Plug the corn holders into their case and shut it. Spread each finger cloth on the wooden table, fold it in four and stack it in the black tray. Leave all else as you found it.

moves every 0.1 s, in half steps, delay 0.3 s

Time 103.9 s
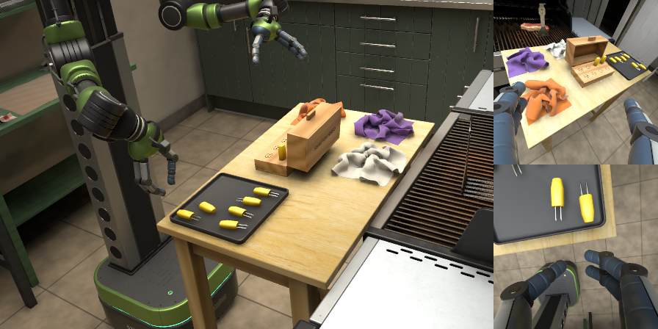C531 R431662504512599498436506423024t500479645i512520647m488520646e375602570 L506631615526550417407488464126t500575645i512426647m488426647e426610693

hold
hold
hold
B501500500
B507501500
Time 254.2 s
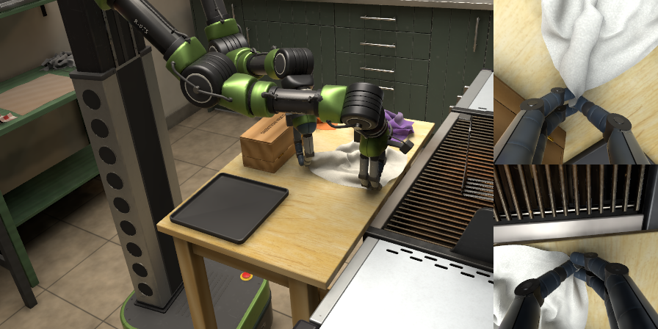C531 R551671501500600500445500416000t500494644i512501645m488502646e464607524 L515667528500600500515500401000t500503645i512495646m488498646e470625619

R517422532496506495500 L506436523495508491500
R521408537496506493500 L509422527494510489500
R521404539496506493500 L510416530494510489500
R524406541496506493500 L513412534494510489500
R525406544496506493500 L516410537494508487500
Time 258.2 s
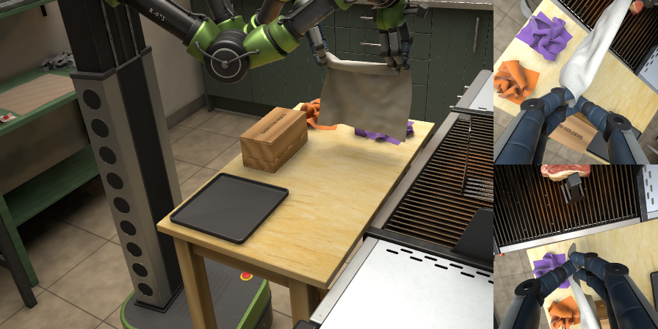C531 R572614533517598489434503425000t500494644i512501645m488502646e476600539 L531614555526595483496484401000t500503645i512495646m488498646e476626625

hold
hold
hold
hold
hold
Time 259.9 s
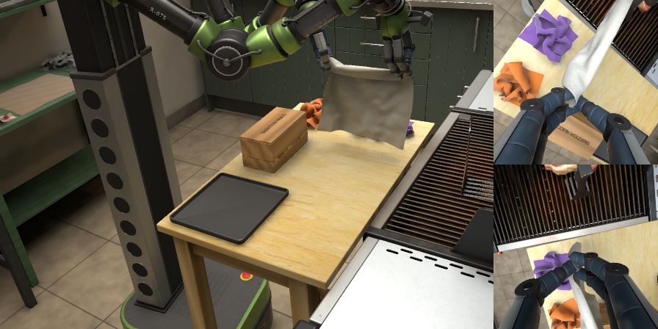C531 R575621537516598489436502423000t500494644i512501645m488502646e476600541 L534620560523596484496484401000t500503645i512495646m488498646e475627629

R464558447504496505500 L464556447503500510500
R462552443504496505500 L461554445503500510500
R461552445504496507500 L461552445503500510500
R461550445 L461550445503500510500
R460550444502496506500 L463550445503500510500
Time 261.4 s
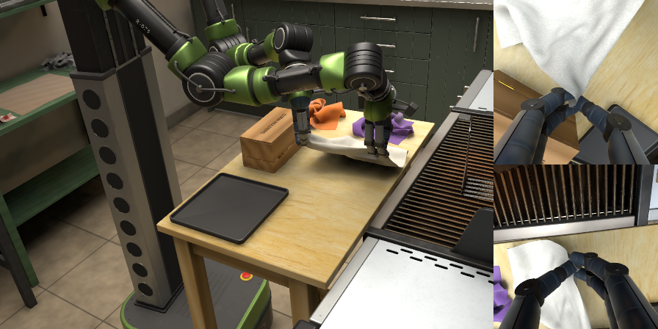C531 R555655506504600498443500418000t500494644i512501645m488502646e464608527 L514655529502600491498491400000t500503645i512496646m488498646e470627623

R465536451503496503500 L465538452501502508500
R469532456 L468532454
R472528461501498502500 L472526461499500504500
R481526475 L481526475
R488524489 L491526490
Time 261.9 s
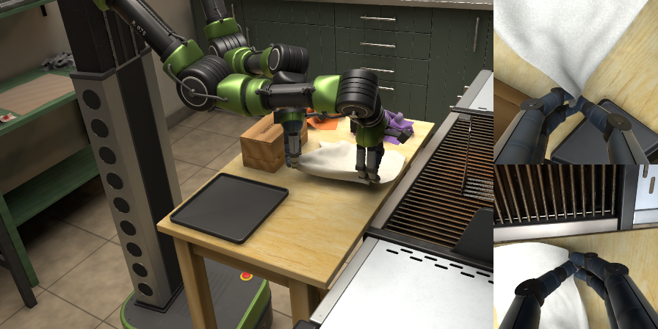C531 R547664494501600500445500417000t500494644i512501645m488502646e461608521 L506664517496600493498493400000t500503645i512495646m488498646e470624615

R497524503 L497526503
R501522510 L501522510
L503516510
L502508506
hold
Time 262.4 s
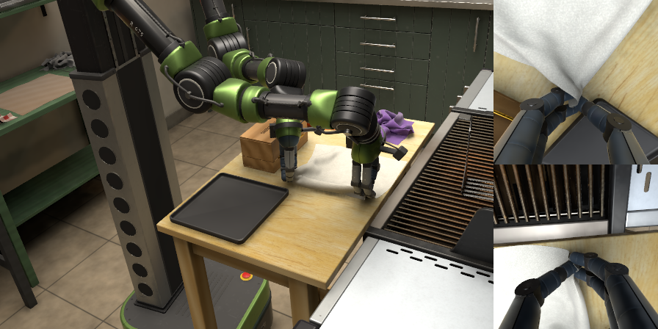C531 R545669491500600500445500416000t500494644i512501645m488502646e460608520 L504669513495600493498493400000t500503645i512495646m488498646e470623613

R499500503
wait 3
R498498501t500526483i500481488m500479487 Lt500471480i500522487m500521487
R497500497t500509493i500497496m500495495 L497500503t500489491i500507495m500505495
R494500496t500489501i500516501m500514500 Lt500512499i500489500m500486500
R494500496t500481502i500520502m500520501 L494500502t500521501i500482501m500481501
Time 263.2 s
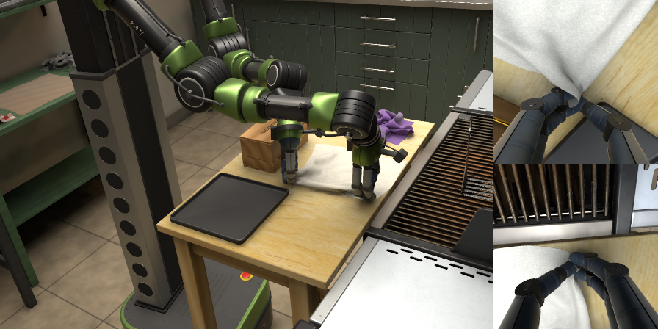C531 R546671491500600500445500416000t500494644i512501645m488503646e461608520 L504670514495600492498492400000t500503645i512495646m488499646e470623614

R492498496t500478503i500523502m500521501 Lt500523502i500480502m500477502
R492498496t500488502i500513501m500512501 L494498502t500514501i500488501m500486501
R492498496t500496500i500505500m500504500 Lt500504500i500496500m500495500
R494498496t500501500 L495498504t500499500i500499500
R494498496i500499500
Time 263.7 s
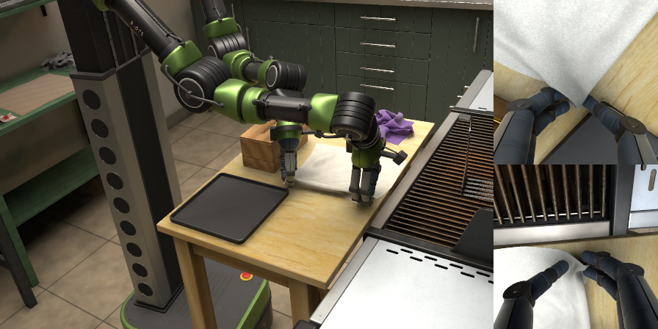C531 R545671490500600500445500416029t500476645i512522646m488522646e460608519 L504671514495600492498492400028t500524646i512478647m488479647e469623614

R494498496t500503500i500498500m500499500 L496498501
R494498496t500506498i500495499m500495499 L496498501i500501500
R494496496t500508498i500493499m500493499 L496496501
R495482497t500505499i500496499m500495499 L497482503
R496466499t500495502i500503501m500503501 L499466503
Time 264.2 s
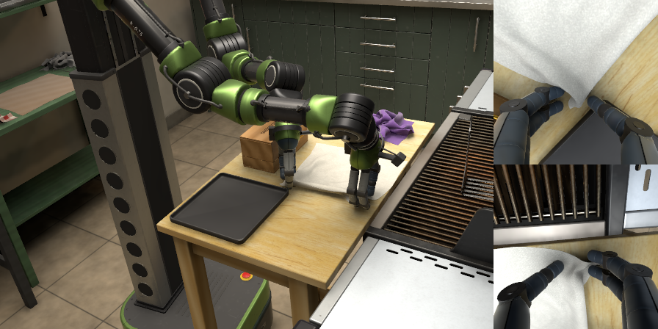C531 R544671489500600500445500416031t500476645i512524646m488524646e460608519 L503671514495600493498492400031t500524646i512476647m488476646e469623614

R497448503500502500500t500493502i500505501m500505501 L504450505
R496440506500506500500 L511440509500496500500
R490444508500512500500 L525444519502492499500
R485456511500520500500 L540454527502486499500
R480470515501528502500 L551468534504484499500
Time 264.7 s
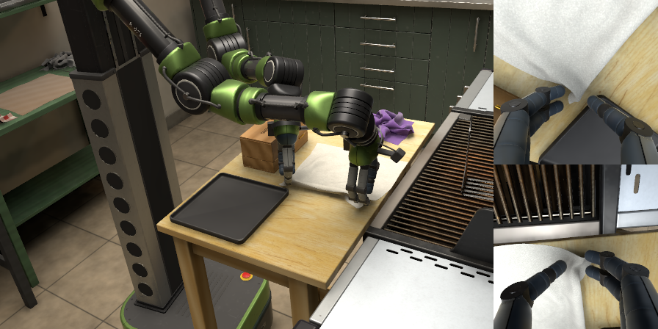C531 R543667488500600500445500416027t500478645i512521646m488521646e459609519 L503666514495600492498492400030t500524646i512477647m488477646e469623614

R476478516500534500500 L556478536504482499500
R473484519500540500500 L559484539504480499500
R471484520500544500500 L564486540504480499500
R469484521500546500500 L566486541504480499500
R469482521500546500500 L566484541504478499500
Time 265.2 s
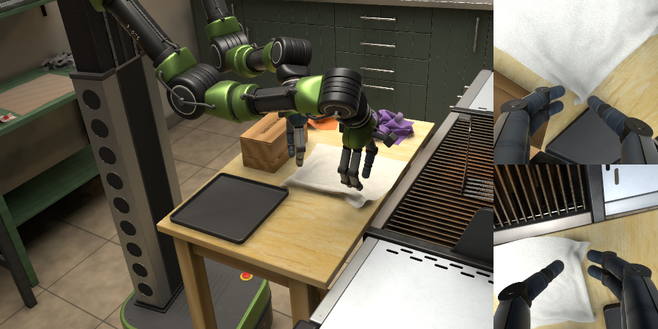C531 R540659489500600500433500425030t500476646i512523647m488523646e455613521 L511658519496600494507494400030t500524646i512477647m488477646e472623614

R467484521500546500500 L566484541504478499500
R467484521500546500500 L566484541504478499500
R467484521500548500500 L566486541504478499500
R469484521500548500500 L566486541503478497500
R469482521500546500500 L566484541503478497500
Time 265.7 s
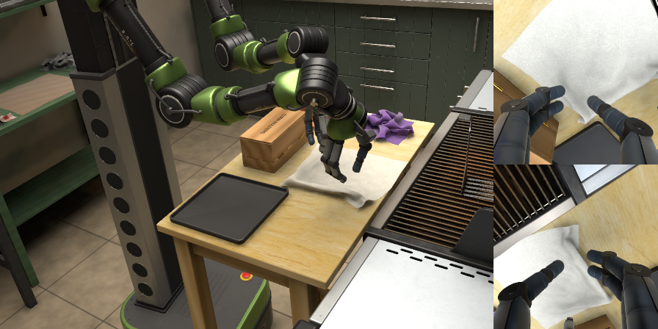C531 R534655493500600500413500451030t500475646i512523647m488523646e446620527 L525655527498600496522496403030t500524646i512477647m488477646e476623616

R469484521500546500500 L566484541503480497500
R469484521500546500500 L566484541504480499500
R471484520500544500500 L561486539504480499500
R474486517500536500500 L553488533504482499500
R479488513500528500500 L540490527502486499500
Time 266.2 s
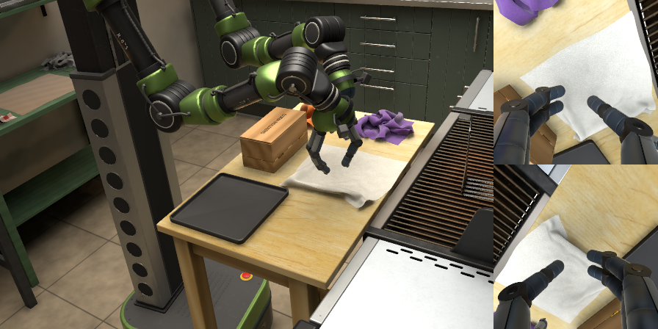C531 R527652497500600500401500486030t500475646i512523647m488523646e437626534 L541652536499600498538498408030t500524646i512477647m488477646e481621617

R486492509500518500500 L525494517
L511496509
hold
hold
hold
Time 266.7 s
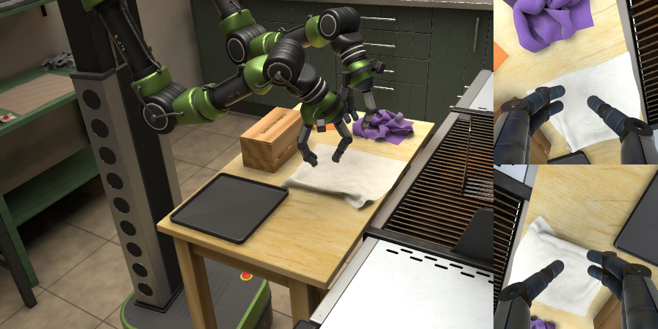C531 R523650500500600500400500508030t500475646i512523647m488523646e434628537 L550650541499600499548500412030t500524646i512477647m488477646e485620617

L497514499
L497530497
L496556493
L494574489
L494582487
L494580489
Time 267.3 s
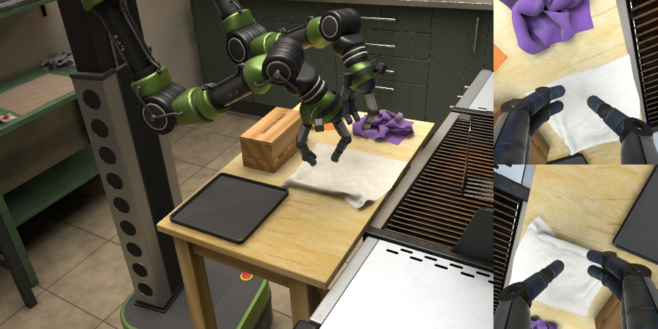C531 R523650500500600500400500509030t500475646i512523647m488523646e434628537 L550652541499600500548500412030t500524646i512477647m488477646e485620617

L496564493499500498500
L497548499
L501528508
L506514517
L508504525
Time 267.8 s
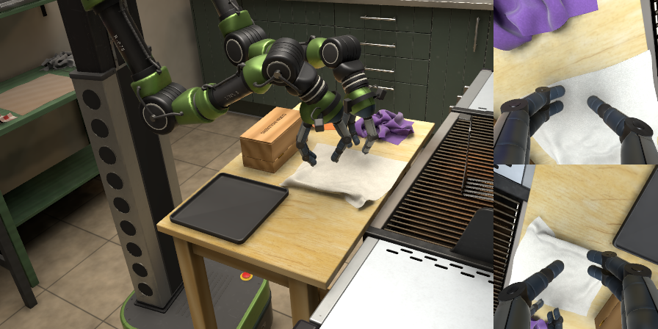C531 R523650500500600500400500509030t500475646i512523647m488523646e434628537 L550669538500600500548500412030t500524646i512477647m488477646e483621618

L509500529
L509500529i500499500
L511500528
L511500528
L511498528
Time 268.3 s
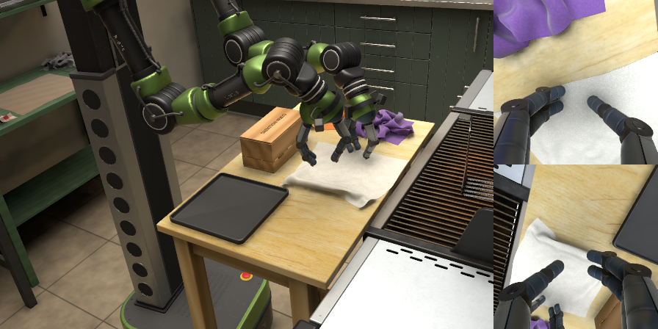C531 R523650500500600500400500509030t500475646i512523647m488523646e434628537 L551671541500600500548500412030t500524646i512478647m488477646e482622619

L507490523
L505480515
L501470508
L499468504
L499474503
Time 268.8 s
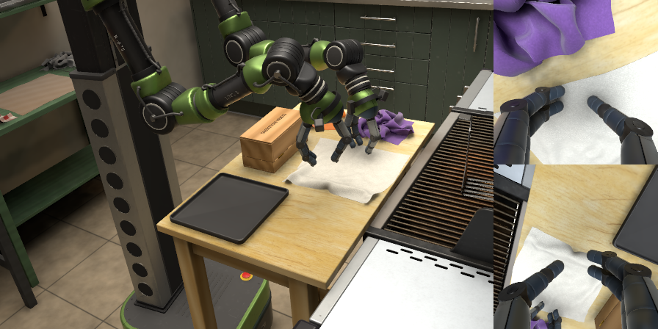C531 R523650500500600500400500509030t500475646i512523647m488523646e434628537 L553671547500600500548500412030t500524646i512477646m488477646e482623622

hold
hold
hold
hold
L497508499
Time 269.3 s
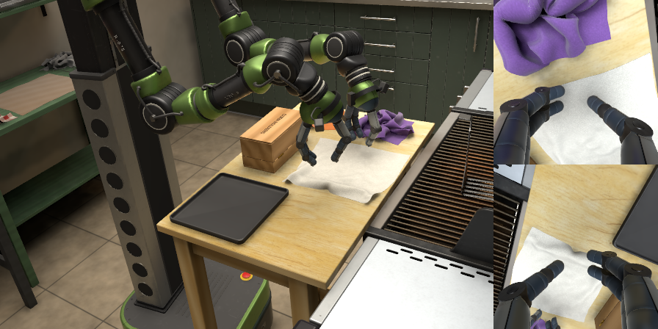C531 R523650500500600500400500509030t500475646i512523647m488523646e434628537 L554666548500600500548500412030t500524646i512477646m488477646e483623622

L497518497
L496528495
L499530496
L501522504
L504512511
L508504518
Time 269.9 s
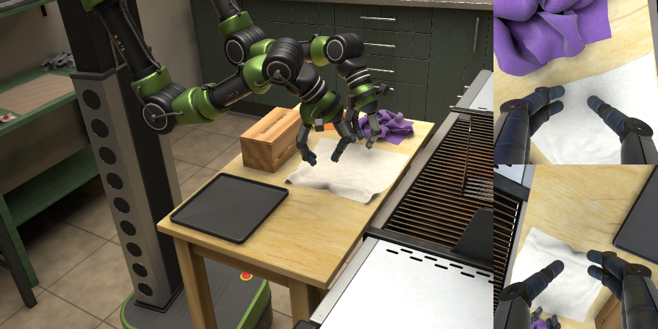C531 R523650500500600500400500509030t500475646i512523647m488523646e434628537 L553668547500600500548500412030t500524646i512477646m488477646e483623622

L509500522
L507494521
L505486515
L502476508
L501470504
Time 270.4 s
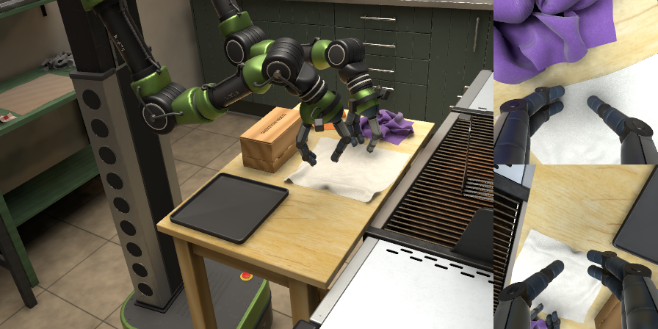C531 R523650500500600500400500509030t500475646i512523647m488523646e434628537 L555671549500600500548500412030t500524646i512477646m488477646e483623623

L499476503
hold
hold
hold
hold
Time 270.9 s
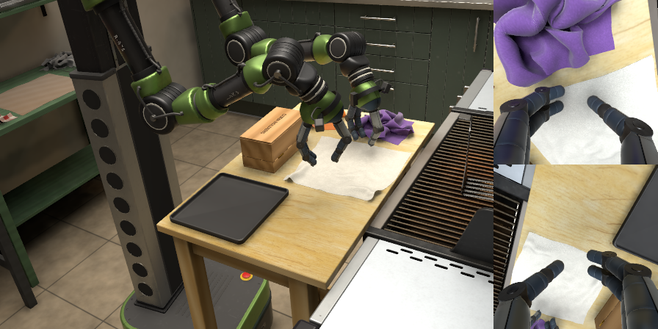C531 R523650500500600500400500509030t500475646i512523647m488523646e434628537 L556667550500600500548500412030t500524646i512477646m488477646e483623624

R502510506498502501500 L500498500500498500500
R503524510 L497498499
R508544516500506500500 L497500499500498500500
R511558522500506500500 L496500499500498500500
R514570525500508500500 L497500499500496500500
R515574527500508500500 L497502497500496500500
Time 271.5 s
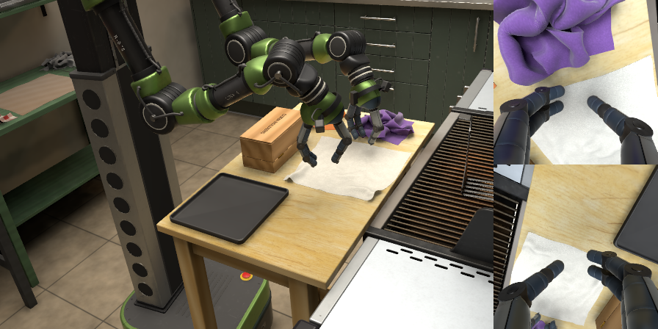C531 R523651501500600500400500510030t500475646i512523647m488523646e434628538 L556667550500600500548500412030t500524646i512477646m488477646e483623623

R511568522500508500500 L494510496500494500500
R507556515 L494518496500494500500
R503540510 L495522497
R499526504 L497520499
R499514503499500498500
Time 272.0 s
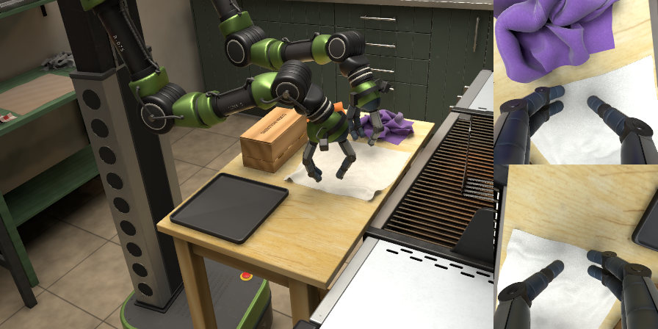C531 R526667505499600500401499515030t500475646i512523647m488523646e431629541 L555668549500600500551500414030t500524646i512477646m488477646e483623623

L498506501
hold
hold
Rt500505500i500496500m500496500 Lt500496500i500504500m500504500
Ri500495500 Lt500495500i500505500
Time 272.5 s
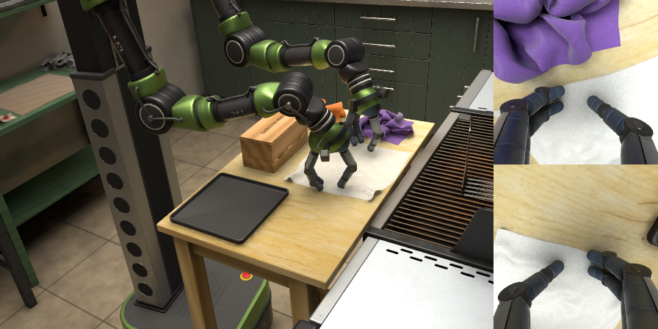C531 R527671506500600500401500516030t500475646i512523647m488523646e431629541 L555671549500600500552500415030t500524646i512477646m488477646e483623623

Rt500505500i500495500m500496500 Lt500495500m500505500
Rt500505500i500495500m500496500 Lt500495500i500505500m500505500
Rt500505500i500495500m500496500 Lt500495500i500505500m500505500
Rt500505500i500495500m500496500 Lt500495500i500505500m500505500
Rt500505500i500495500m500496500 Lt500495500i500505500m500505500
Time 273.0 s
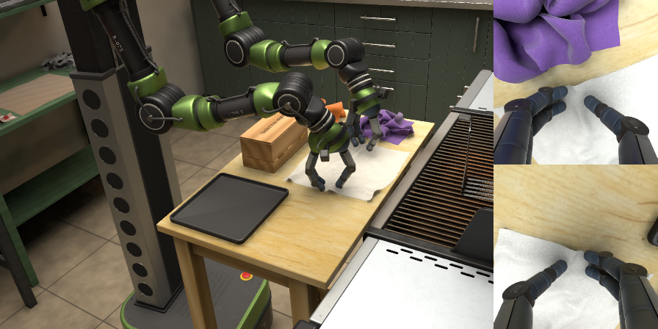C531 R527671506500600500401500516021t500480646i512519647m488519646e430629541 L555671549500600500552500415021t500519646i512481646m488481646e483623623

Rt500505500i500495500m500496500 Lt500495500i500505500m500505500
Rt500505500i500495500m500496500 Lt500495500i500505500m500505500
Rt500506500i500495500m500495500 Lt500495500i500505500m500505500
Rt500506500i500495500m500495500 Lt500495500i500505500m500505500
Rt500506500i500495500m500495500 Lt500494500i500505500m500505500
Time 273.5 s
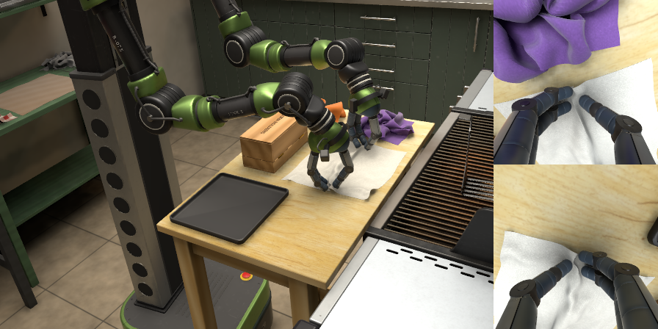C531 R527671506500600500401500516006t500488646i512511647m488513646e430629541 L555671549500600500552500415006t500512646i512489647m488489647e483623623

Rt500506500i500494500m500495500 Lt500494500i500505500m500505500
Ri500494499m500495500 Lt500494500i500506500m500505500
R498502501t500502499i500493499m500494500 Lt500498499i500506499m500506499
Rm500493499 Lt500490496i500507497m500507497
Rt500506497i500496498m500497498 Lt500477487i500516491m500517491
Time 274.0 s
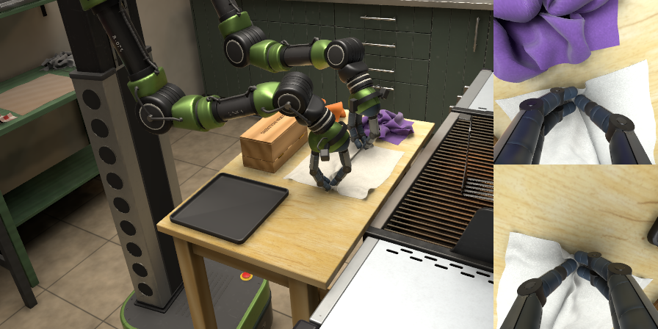C531 R527671506500600500401500516000t500493647i512507648m488508647e431629541 L555671548500600500552500415000t500507647i512494647m488494647e483623623

Rt500518492i500488494m500489494 Lt500467478i500523486m500525485
Rt500529482i500478487m500480488 Lt500467476i500525485m500527484
Rt500536475i500472482m500473484 L499500503m500527484
Rt500534476 Lt500475481i500520487m500524485
Lt500479485i500515490m500520488
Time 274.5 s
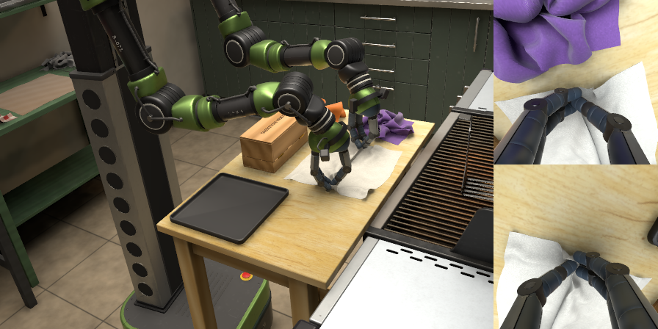C531 R527671506500600500401500516000t500494646i512505648m488506647e431629541 L555671549500600500552500415000t500501644i512500645m488496647e483623623

Ri500473484 Lt500483488m500515491
hold
Lt500483487
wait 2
Lt500487490i500509494m500511493
Lt500507501i500491502m500493501
Lt500526505i500470505m500473504
L498498501t500538507i500464505m500468504
Lt500536508
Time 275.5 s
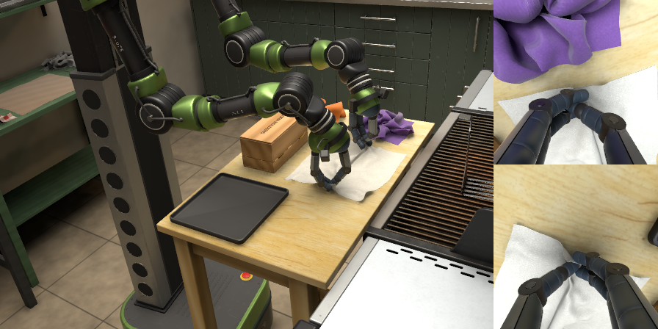C531 R527671506500600500401500516000t500495645i512504647m488506647e431629541 L555671549500600500552500415000t500491639i512507641m488506642e482623623

Li500469508
Lt500515502m500485502
Lt500507501
Lt500505500i500497500
Li500497500
